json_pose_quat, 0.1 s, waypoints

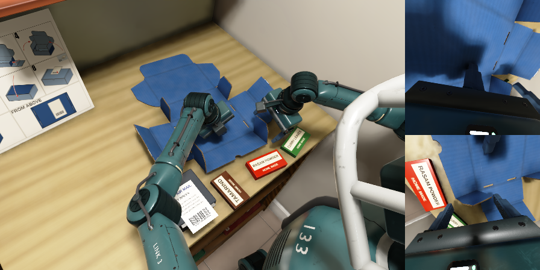R 447 -258 72, 22 1 -98, 98 2 22, 92. L 519 -154 17, 1 -54 -84, 0 -84 54, 0. Base. Camera 113 270 758, 45 -39 -80, -50 -85 13
{"right": {"position": [0.447, -0.258, 0.072], "rotation": [0.074, 0.696, 0.710, 0.081], "gripper": 0.092}, "left": {"position": [0.519, -0.154, 0.017], "rotation": [0.279, 0.960, 0.002, 0.005], "gripper": 0.000}, "base": [0.000, 0.000, 0.000]}

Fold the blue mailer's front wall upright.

{"right": {"position": [0.447, -0.257, 0.065], "rotation": [0.069, 0.696, 0.710, 0.076]}, "left": {"position": [0.519, -0.153, 0.009], "rotation": [0.274, 0.962, 0.003, 0.003], "gripper": 0.002}}
